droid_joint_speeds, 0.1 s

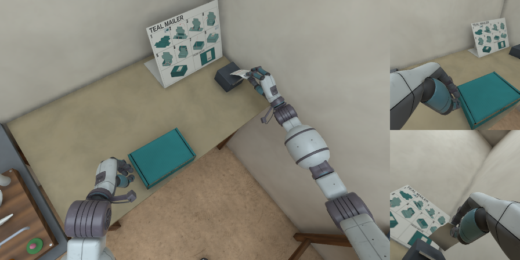R joints 18 42 6 64 2 24 35, 748 -721 165, 89 -14 -43, 44 0 90, 0, tips 21 51 152, 30 67 154, 5 65 154. L joints 40 21 -33 103 37 -74 38, 683 -14 174, -12 -41 -90, -98 18 5, 3, tips 22 -46 154, 30 -70 155, 6 -70 154. Torso joints 554. Base. Camera 487 8 950, 22 -37 -90, -62 -77 16

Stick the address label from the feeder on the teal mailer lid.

[-0.02, 0.00, 0.02, 0.03, 0.00, -0.01, 0.00, 1.00, 0.000, 0.000, 0.000, 0.000, 0.000, 0.000, 0.000, 0.000, 0.000, -0.01, 0.01, 0.00, 0.03, 0.00, -0.01, 0.01, 0.98, 0.000, 0.000, 0.000, 0.000, 0.000, 0.000, 0.000, 0.000, 0.000, 0.000, 0.000, 0.000, 0.00]
